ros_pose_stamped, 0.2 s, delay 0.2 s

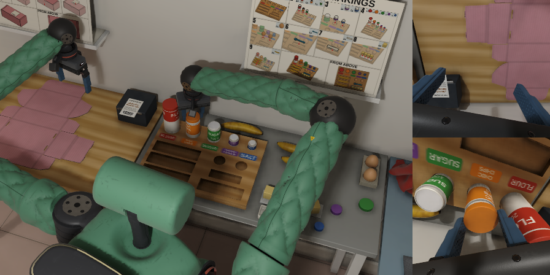R 666 257 121, 15 13 -98, -69 72 0, 51. L 480 617 243, 0 0 -100, 0 100 0, 110. Camera -393 -442 1359, 58 35 -73, 52 -85 1
right_pose: {position: {x: 0.6661, y: 0.2571, z: 0.1209}, orientation: {x: -0.370, y: 0.924, z: 0.035, w: 0.093}}
right_gripper: {position: 0.0513}
left_pose: {position: {x: 0.4803, y: 0.6168, z: 0.2432}, orientation: {x: 0.000, y: -1.000, z: -0.001, w: 0.001}}
left_gripper: {position: 0.1100}

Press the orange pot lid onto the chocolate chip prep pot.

right_pose: {position: {x: 0.6664, y: 0.2573, z: 0.1136}, orientation: {x: -0.370, y: 0.924, z: 0.034, w: 0.093}}
right_gripper: {position: 0.0414}
left_pose: {position: {x: 0.4803, y: 0.6167, z: 0.2433}, orientation: {x: 0.000, y: -1.000, z: -0.001, w: 0.001}}
